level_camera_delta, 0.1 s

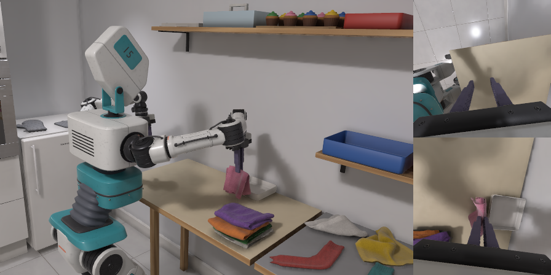R 174 582 1493, 8 99 9, 70 -12 71, 8. L -293 556 1688, 13 99 -12, 70 0 71, 48. Base. Camera 1514, 1 28 96, 100 -4 0

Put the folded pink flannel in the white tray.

R502510502498500502497 L500500500500500500500 B500500500
